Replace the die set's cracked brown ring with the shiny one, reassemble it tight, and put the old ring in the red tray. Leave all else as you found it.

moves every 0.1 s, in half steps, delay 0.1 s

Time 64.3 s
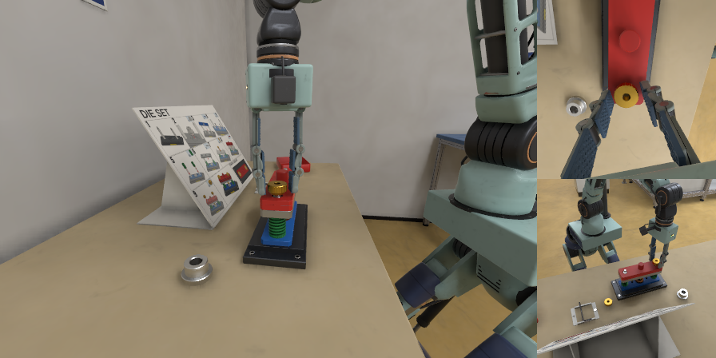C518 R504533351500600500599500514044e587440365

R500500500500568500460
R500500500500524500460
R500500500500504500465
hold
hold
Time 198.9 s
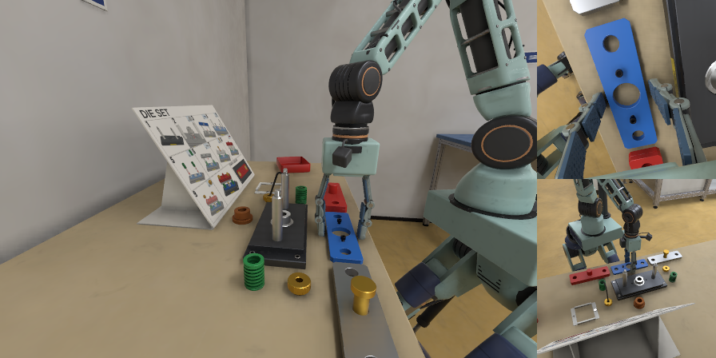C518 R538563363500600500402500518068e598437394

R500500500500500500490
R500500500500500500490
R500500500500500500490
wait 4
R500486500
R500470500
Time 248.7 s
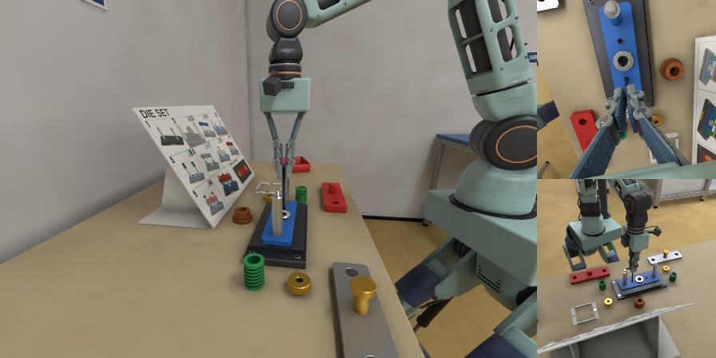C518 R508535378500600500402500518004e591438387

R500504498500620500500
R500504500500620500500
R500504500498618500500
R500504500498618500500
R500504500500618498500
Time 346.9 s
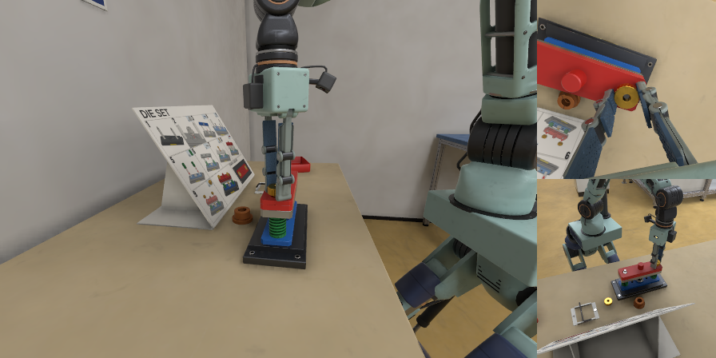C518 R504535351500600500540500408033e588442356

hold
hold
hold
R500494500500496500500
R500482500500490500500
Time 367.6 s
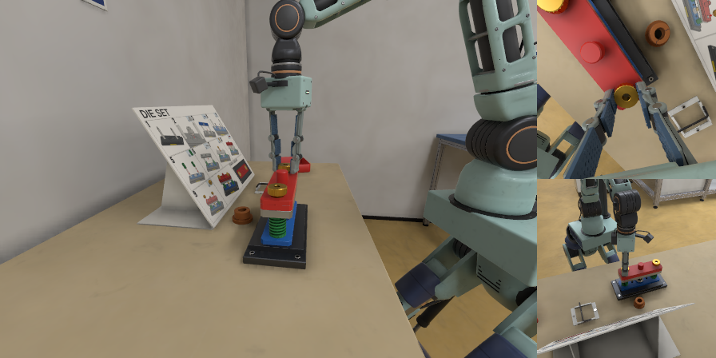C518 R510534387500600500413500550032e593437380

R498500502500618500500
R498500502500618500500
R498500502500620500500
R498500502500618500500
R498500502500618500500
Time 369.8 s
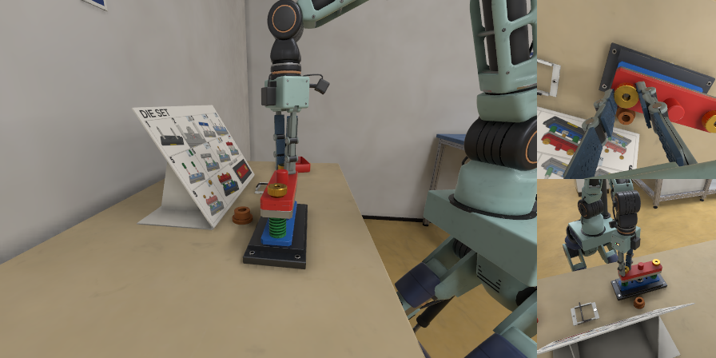C518 R510534387500600500539500408032e592438371

hold
R500500500500498500500
R498500500500490500500
R500500500500450500500
R500502500500406500500
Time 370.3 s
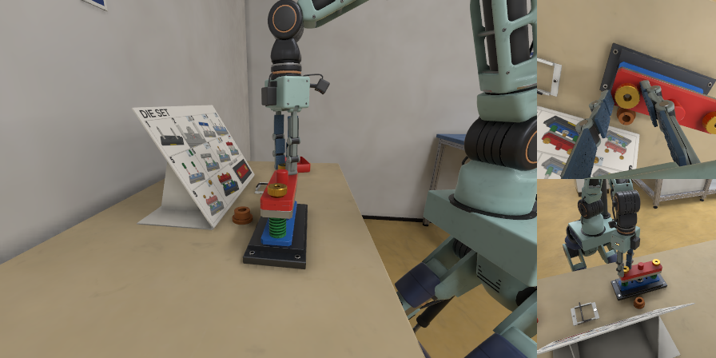C518 R510534387500600500542500409044e592438371

R500500500500386500500
R500500500500380500500
R500500500500382500500
R500500500500384500500
R500500500500382498500
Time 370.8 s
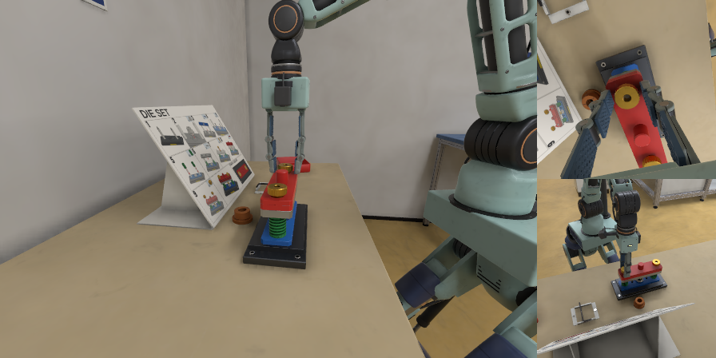C518 R510534387500600500599500487044e592437374

R500500500500382498500
R500500500500382500500
R500500502500382500500
R500500502500382500500
R500500500500382500500
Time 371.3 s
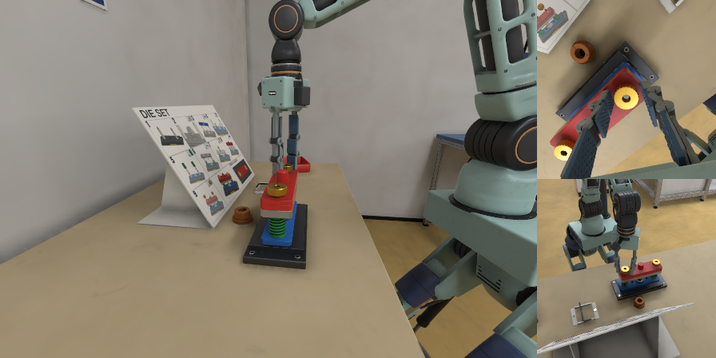C518 R510534387500600500554500584044e592437377

R502500500500382500500
R500500500500382500500
R500500500500380500500
R500500500500382500500
R500500500500382500500
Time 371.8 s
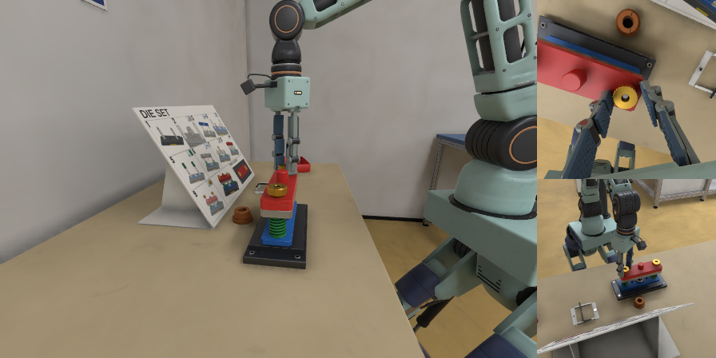C518 R510534387500600500458500591044e593437380

R500500500502384500500
R500500500502384500500
R500500500500382500500
R500500500500380498500
R500500500500382500500
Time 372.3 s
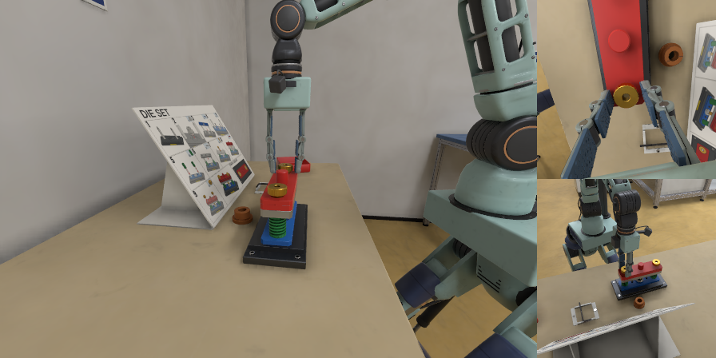C518 R510534387500600500400500490044e593437382

R500500500500382500500
R500500500500390500460
R500500500500430500460
R500500500500476500460
hold
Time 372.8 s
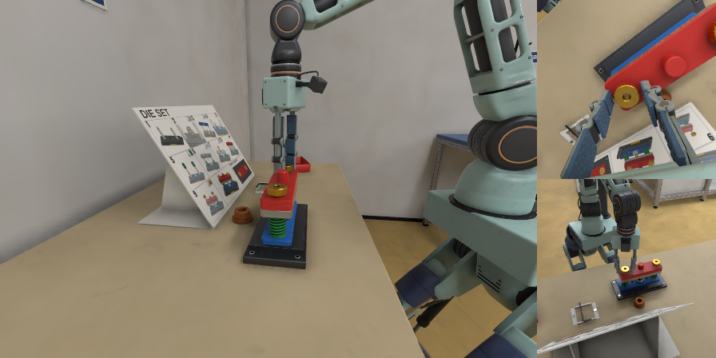C518 R510534387500600500451500413044e593437385

R500500498500500500500
R500500500500500500463
hold
hold
R500500500500508500500
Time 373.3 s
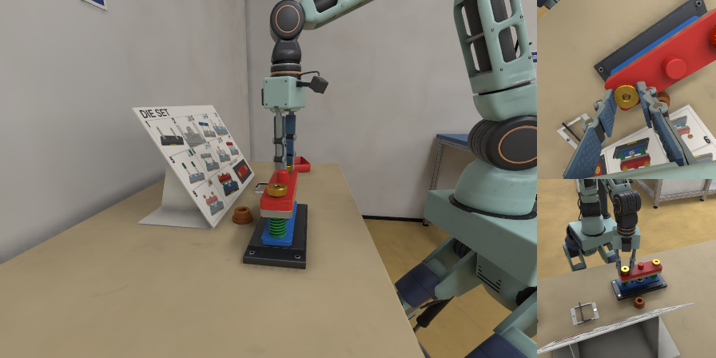C518 R510534387500600500453500412033e593437385

R500500500500550500500
R500500500500594500500
R500500500500614500500
R500500500500618500500
R500500500500620500500
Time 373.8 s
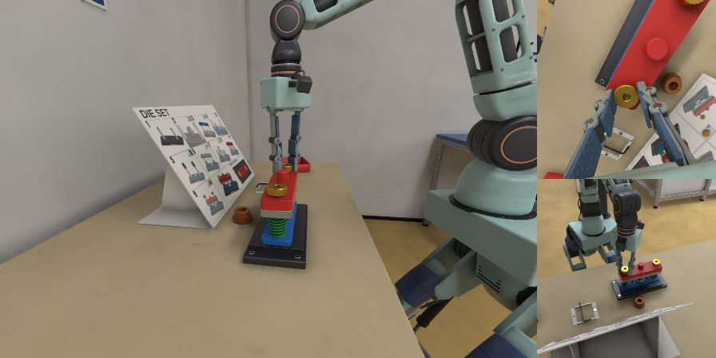C518 R510534387500600500412500453033e593437383

R500500500500620500500
R500500500500618500500
R498500500500618500500
R498500500500618500500
R498500500500618500500
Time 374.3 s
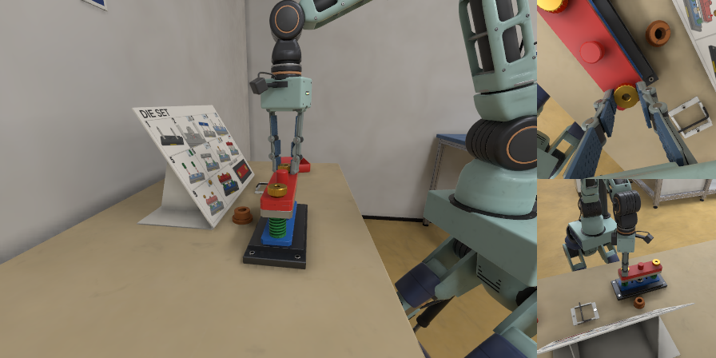C518 R510534387500600500419500559033e593437380

R498500502500618500500
R498500502500620500500
R498500502500618500500
R498500502500618500500
R498500502500618500500
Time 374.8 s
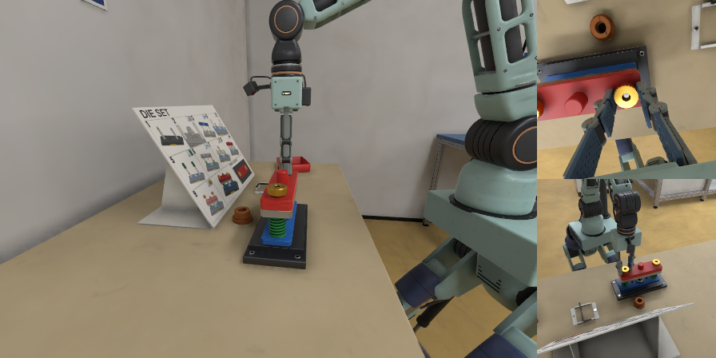C518 R510534387500600500518500598033e593437377

R497500503502620500500
R497500503502618500500
R497500503502618500500
R499500504502620500500
R499500504502620500500
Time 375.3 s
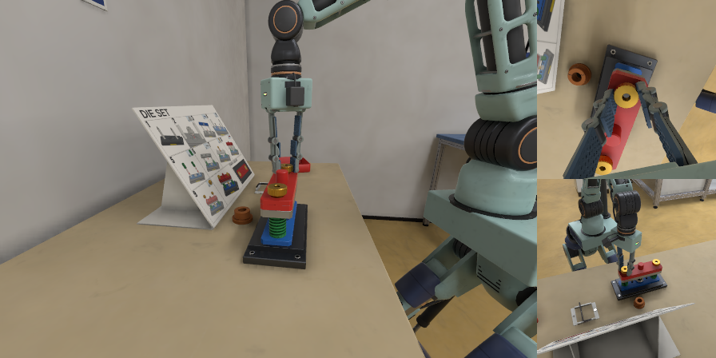C518 R510534386500600499596500527033e592437375

R499500504502618500500
R499500504502620500500
R499500504502620500500
R501500504502610500500
R501500504500568500500
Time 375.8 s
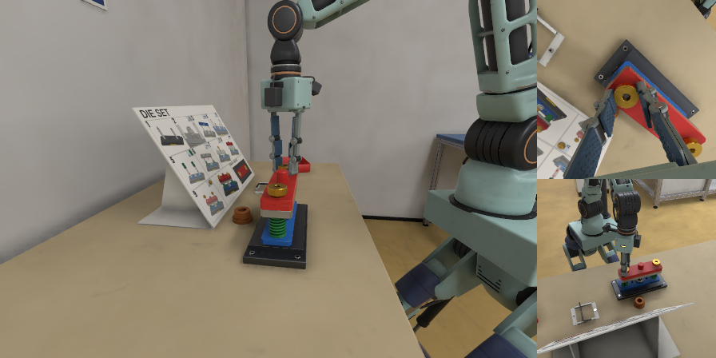C518 R510534387500600500565500424033e592438371

hold
hold
hold
R502500502502500500511
hold
hold
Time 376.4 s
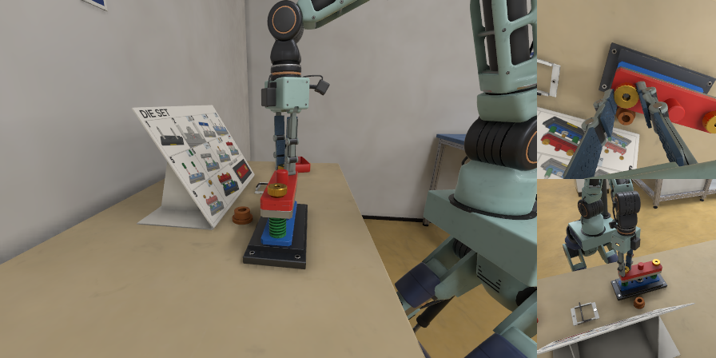C518 R510534387500600500539500408033e592438370

hold
hold
R500500500
R500500500500474500500
R500500500500430500500
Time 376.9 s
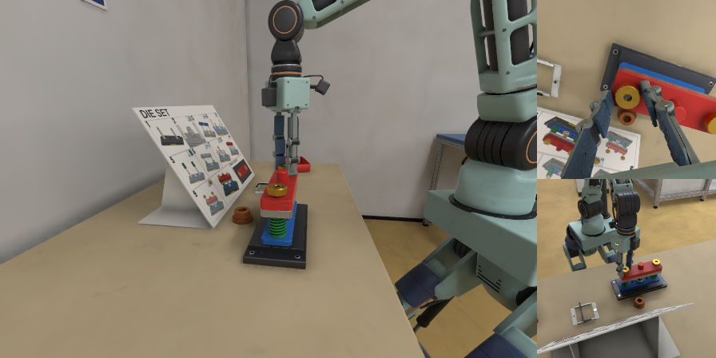C518 R510534387500600500539500408044e592438370

R500500500500400498500
R500500500500390498500
R500500500500390500500
R500500500498392500500
R500500500500392500500
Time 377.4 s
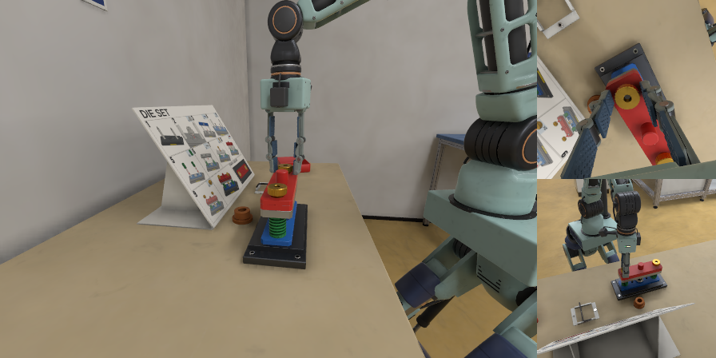C518 R510534387500600500595500470044e592437373

R498500500500390500500
R500498500500390500500
R500500500500392500500
R500500500500390500500
R500500500500390498500
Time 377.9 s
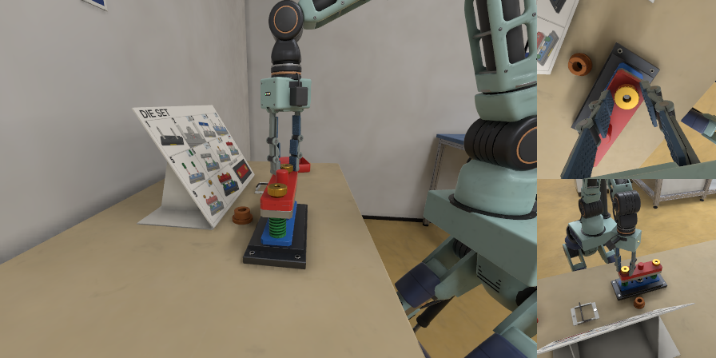C518 R510534387500600500575500566044e593437376

R500500500500390498500
R500500500500392500500
R500500500500390500500
R500500500500392500500
R500500500500390500500
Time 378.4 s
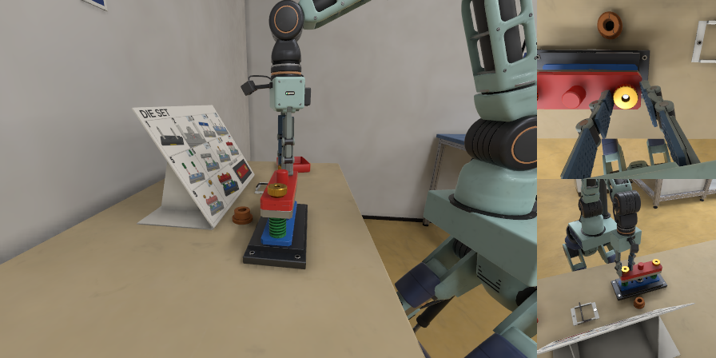C518 R510534387500600500481500598044e593437378

R500500500500390500500
R500500500500390500500
R500500500500390500500
R500500500500392500500
R500500500500390500500
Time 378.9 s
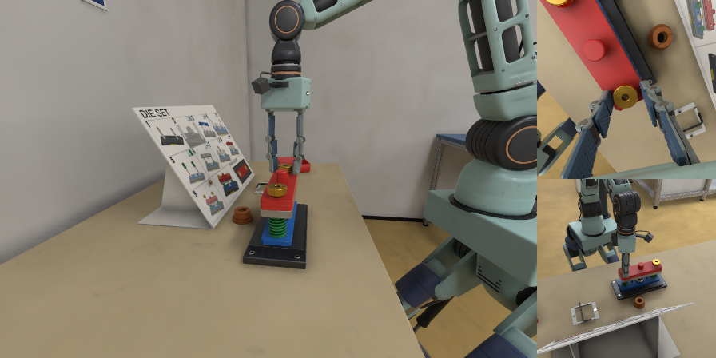C518 R510534387500600500409500542044e593437381

R500500500500414500500
R500500500500460500500
hold
hold
R500500500500500500460
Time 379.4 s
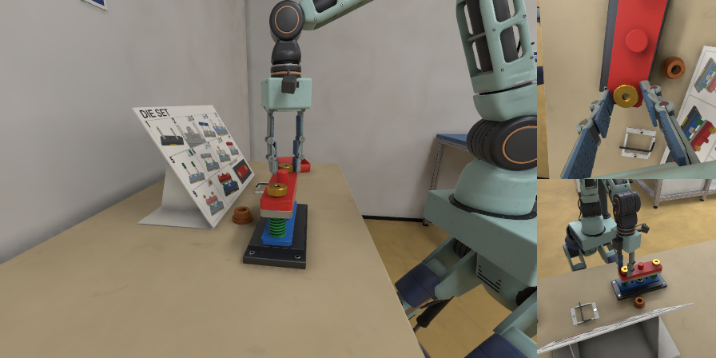C518 R510534387500600500403500474044e593437383

R500500500500500500460
R500500500500500500460
R500500500500502500466
hold
hold
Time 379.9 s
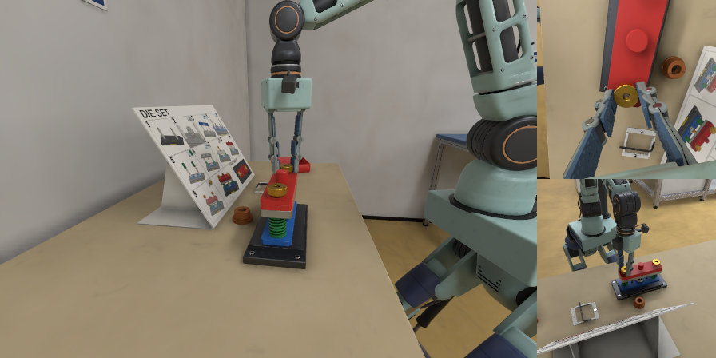C518 R510534387500600500403500474032e593437383

R500500500500524500500
R500500500500568500500
R500500500500600500500
R498500500500608500500
R498500500500610500500
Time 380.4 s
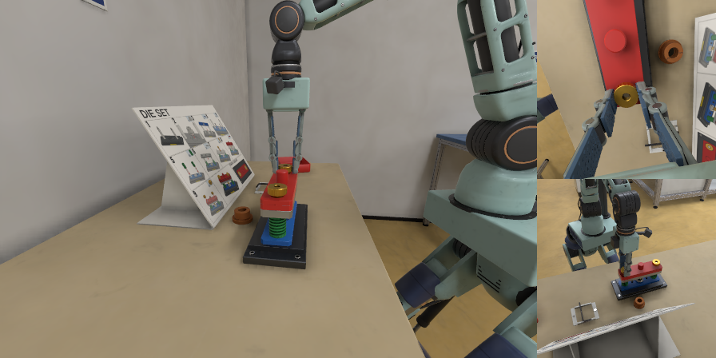C518 R510534387500600500400500508032e593437382

R498500500500610500500
R498500500500610500500
R498500500500610500500
R496500501500608500500
R496500501500610500500
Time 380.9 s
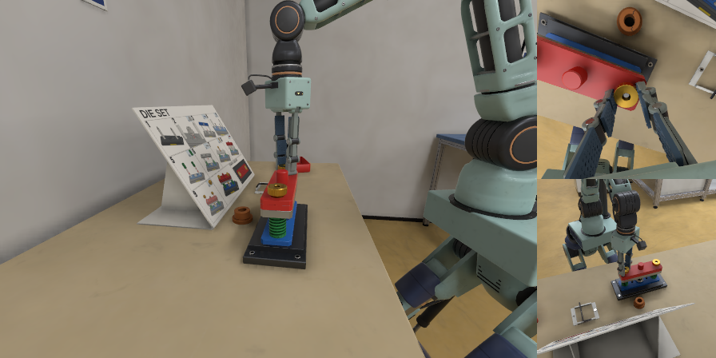C518 R510534387500600500456500590032e593437379

R496500501500610500500
R496500501500610500500
R497500503500608500500
R497500503502608500500
R497500503502610500500
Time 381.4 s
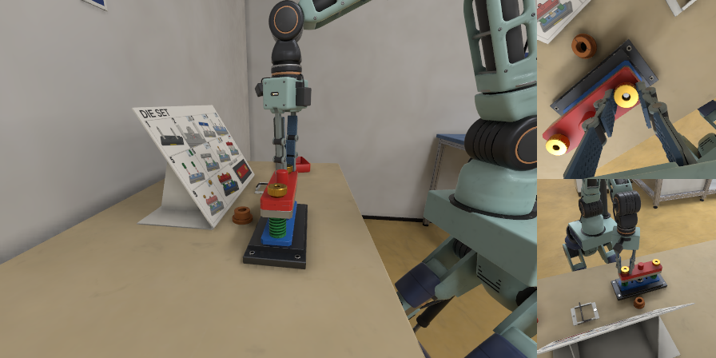C518 R510534386500600500563500577032e592437376

R497500503502610500500
R497500503502610500500
R499500504502610500500
R499500506502608500500
R499500504502610500500
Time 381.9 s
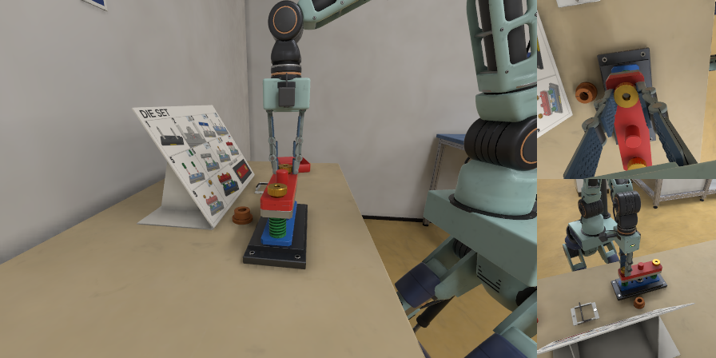C518 R510535386500600499599500485032e592437373

R501500504502610500500
R501500504500612500500
R501500504500588500500
R500500502500546500500
hold
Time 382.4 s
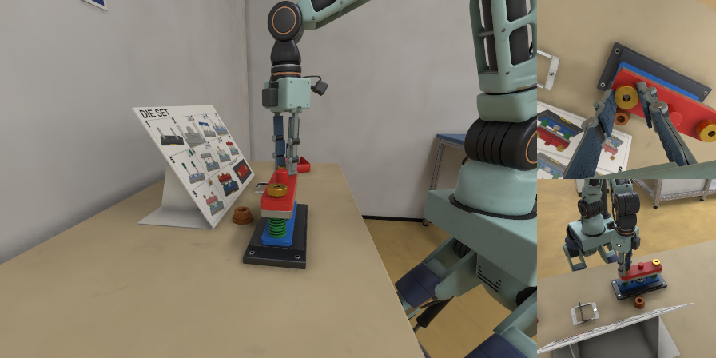C518 R510535387500600499545499411033e592438371

hold
R500500502502502500519
hold
hold
hold
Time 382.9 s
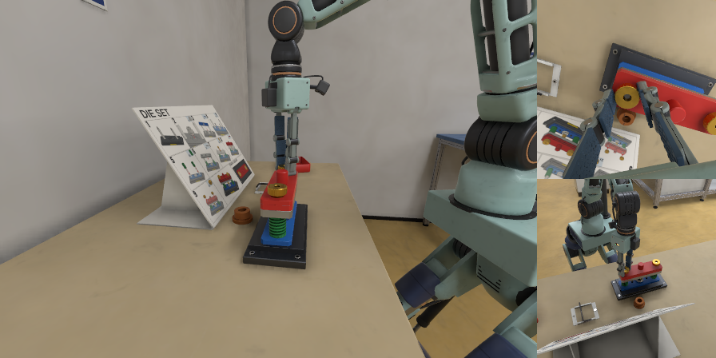C518 R510535387500600500540500408040e592438370

hold
hold
R500498500500498500500
R500490500500494500500
R500476500500484500500
R498458500500460500500
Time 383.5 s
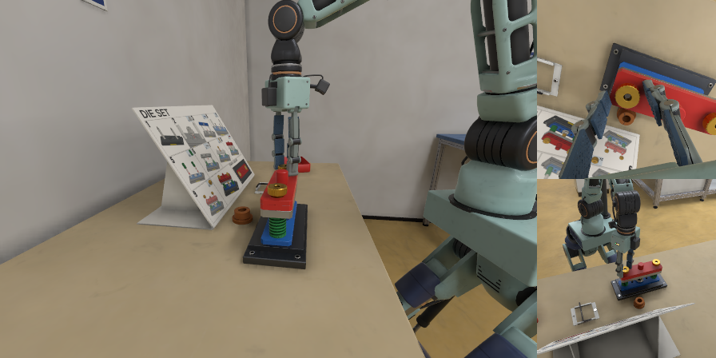C518 R510534387500600500541500409052e592437370

R496446499500436500500
R490446498500416498500
R480456498500402498500
R462480494500396498500
R450506493500396500500
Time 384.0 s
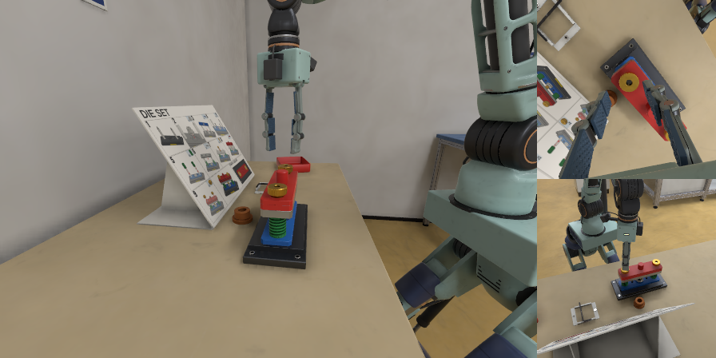C518 R508521387500600500587500452052e593437372

R437530490498396500500
R430544491498398500508
R433554489500396500500
R442558491500396502500
R456564494500396502500
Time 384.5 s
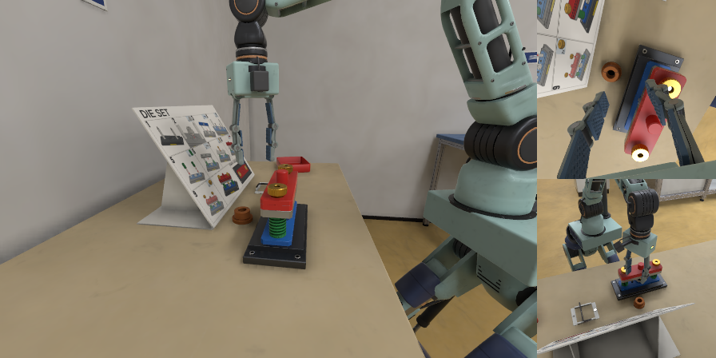C518 R491529384501600500589499546060e577445374

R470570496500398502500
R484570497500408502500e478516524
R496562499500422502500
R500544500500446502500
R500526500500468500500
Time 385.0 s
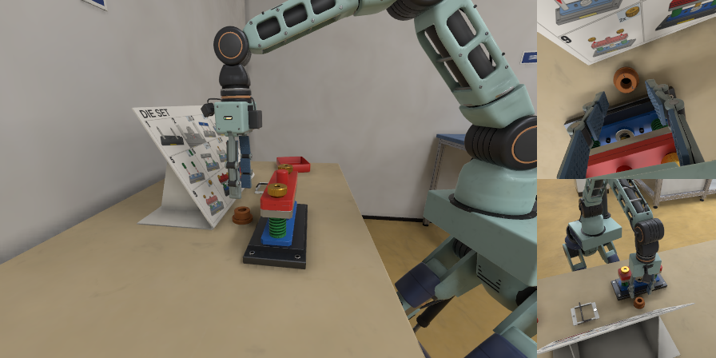C518 R484547383500600500520500598060e567452379

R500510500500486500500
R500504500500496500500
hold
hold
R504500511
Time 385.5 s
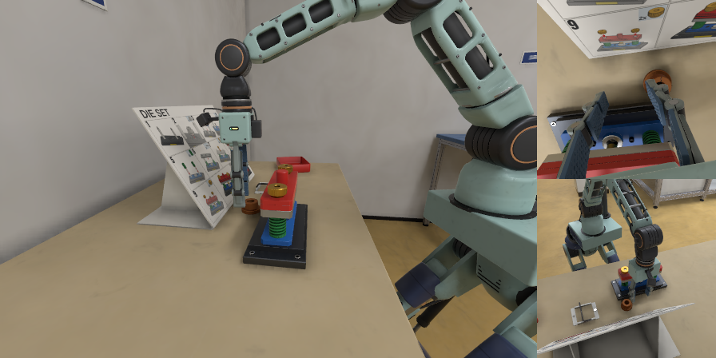C518 R484550383500600500505500600060e567452380

R509500526
R514500546
R517500555
R516498549
R512500531
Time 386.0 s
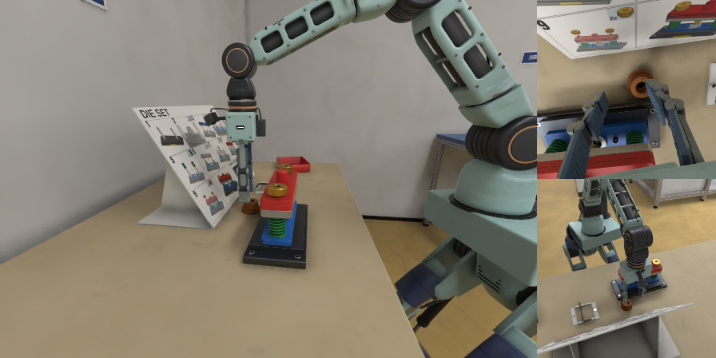C518 R487550392500600500505500600060e569451384

R505500515
hold
hold
hold
R500510500
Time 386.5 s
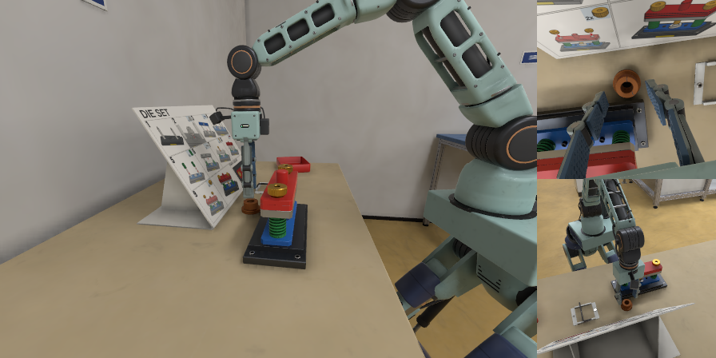C518 R488550396500600500505500600060e570450385

R500522502
R502538502
R502544500
R500534500
R500520500
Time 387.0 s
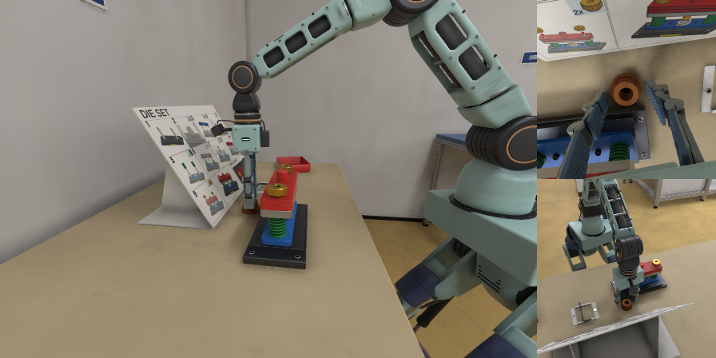C518 R488558396501600500505500600060e567452385

R500510500
hold
hold
R500500500500500502460
R500500500500500502460
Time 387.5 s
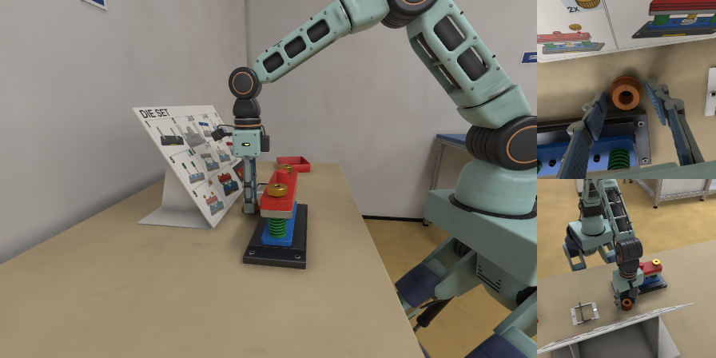C518 R488560397500600500505500600060e566453386

R500500500500500500460
R500500500500500500460
R500502500500500500462
hold
hold
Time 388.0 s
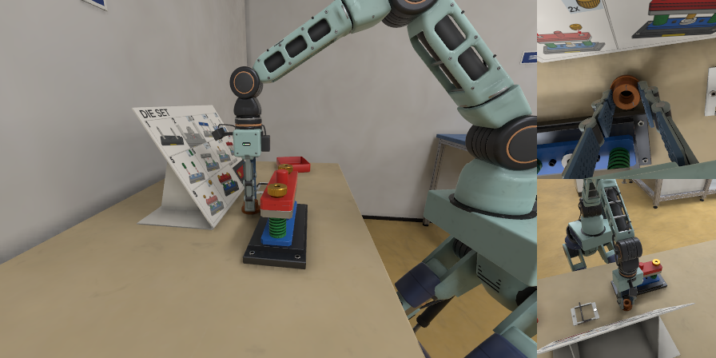C518 R488560397500600500505500600037e567453386

hold
R500488500
R502470502500504500500
R505442515500512500500
R511428535500520500500
R523444564500524500500
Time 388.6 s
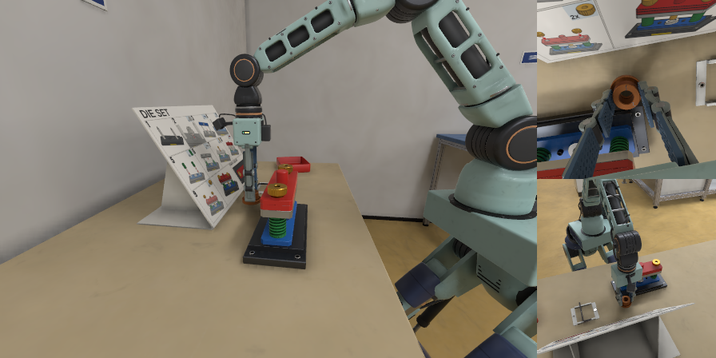C518 R489554398500600500509500600037e569451385

R532470589500524500500
R536490598500522500500
R537498602500522500500
R537502600500522498500
R537502600502522498500
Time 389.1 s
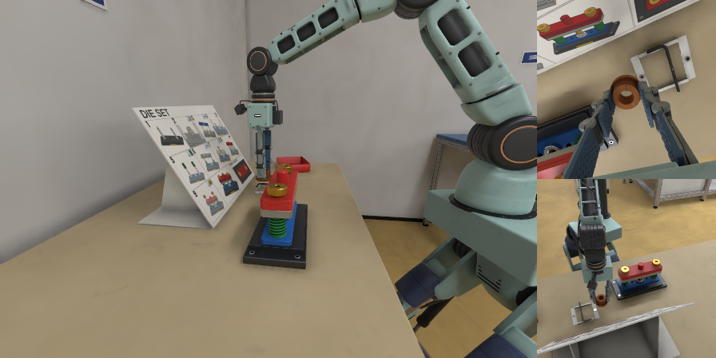C518 R498546423500600499533501594037e575448392

R536502598502520500500
R537500600502520500500
R537500602500522500500
R537500600500522500500
R538502598502520500500
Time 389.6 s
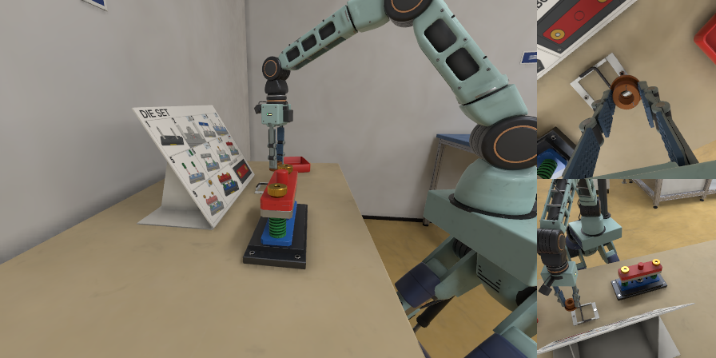C518 R508547451500600499551500586037e576449401

R537502600502520500500
R535502600500522500500
R537500602500522500500
R539500603502522500500
R537502600502522500500
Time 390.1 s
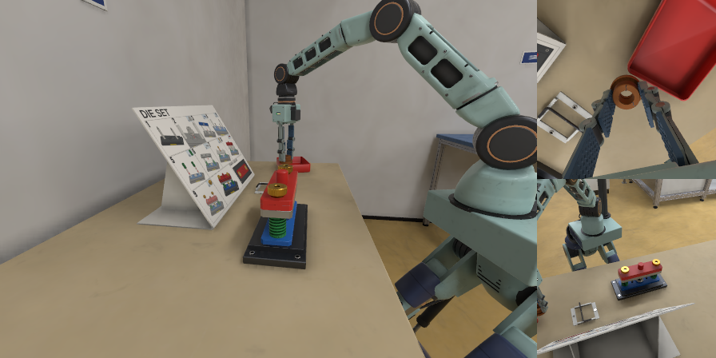C518 R517548475500600500566500575037e576456414

R534502596502520500500
R532502587502518500500
R523500562502514500500
R514500538502508500500
R506498518
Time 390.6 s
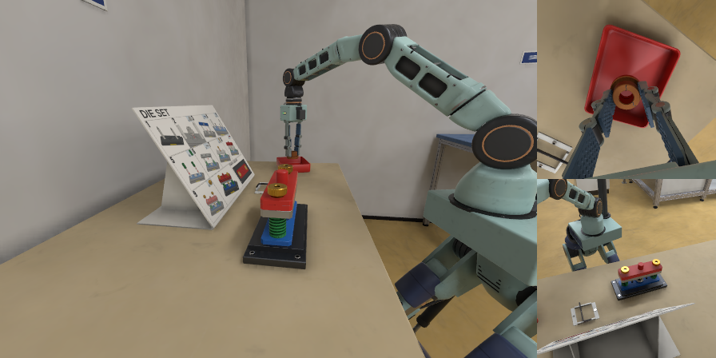C518 R527548500500600500578500562037e576466427

hold
R500498500500500500500
hold
R500500500
R498510498
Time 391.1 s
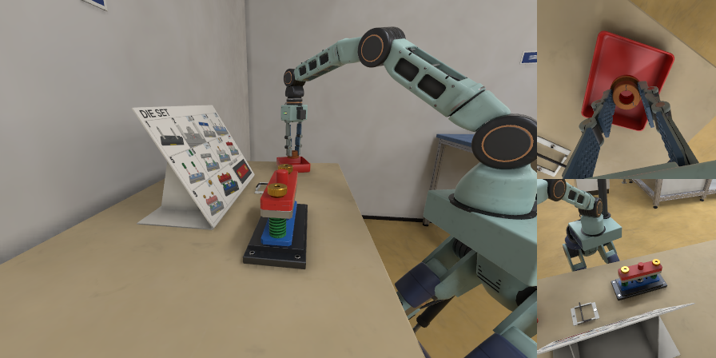C518 R527548501500600500579500562037e576467429

R498522498
R498538498
R499546496
R499538496
R498522498
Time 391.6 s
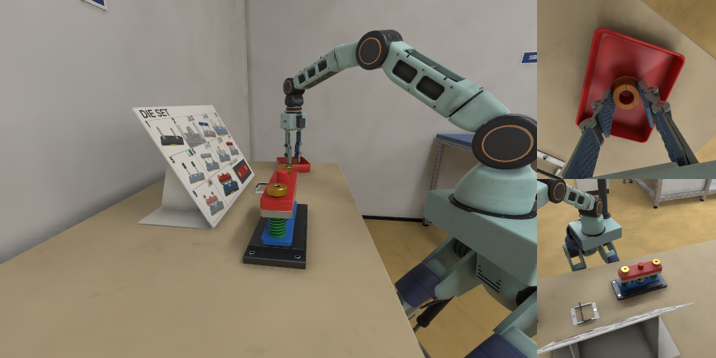C518 R527557501500600500579500562037e575468429

hold
hold
R500502500500500500523
hold
hold
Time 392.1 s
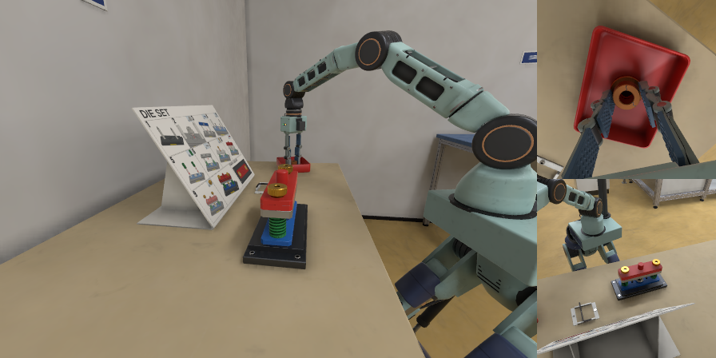C518 R527559501500600500579500562044e574469429

hold
R500498500
R500488500
R502470498
R508444493
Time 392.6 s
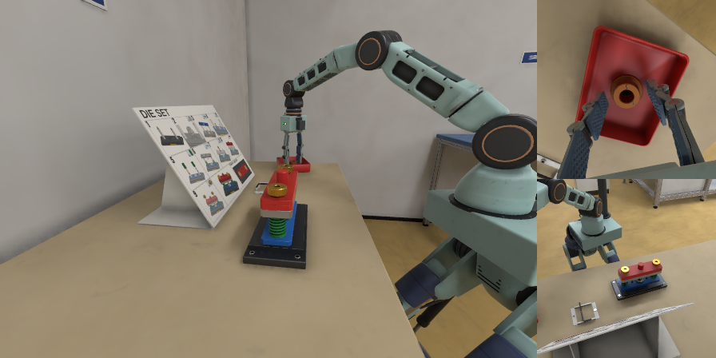C518 R527558500500600500579500562061e574469429

R514422485500500500540
R523416468
R535420454
R542430448
R542442448
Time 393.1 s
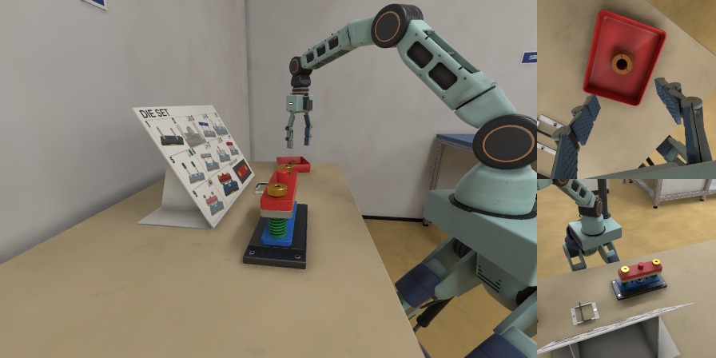C518 R533537493499600501579500562093e580457421

R531460460
R520476476
R510490490
hold
R500500500
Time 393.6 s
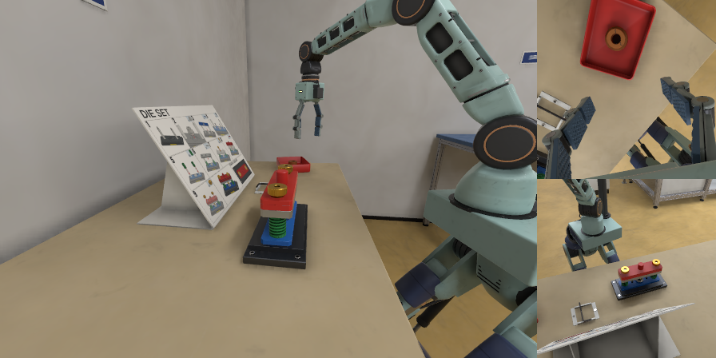C518 R539529485499600501579500562101e588447412

hold
hold
hold
hold
hold
